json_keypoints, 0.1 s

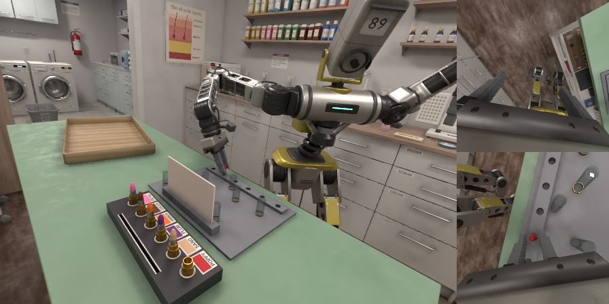R 153 -394 47, 17 39 -91, 91 -42 0, 27. L 337 222 304, 0 0 -100, 0 -100 0, 110. Base. Camera 884 -457 398, -92 9 -37, 6 99 9
{"right": {"points": [132.4, -440.6, 155.5, 131.9, -384.6, 46.8, 174.7, -404.1, 46.7]}, "left": {"points": [337.2, 222.4, 424.2, 337.3, 157.3, 304.3, 337.0, 287.3, 304.2]}, "base": [0.0, 0.0, 0.000]}

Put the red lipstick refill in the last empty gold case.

{"right": {"points": [132.6, -441.2, 152.7, 132.3, -385.5, 43.9, 175.0, -405.1, 43.9]}, "left": {"points": [337.1, 222.2, 424.7, 337.3, 157.2, 304.7, 337.1, 287.2, 304.7]}, "base": [0.0, 0.1, 0.000]}
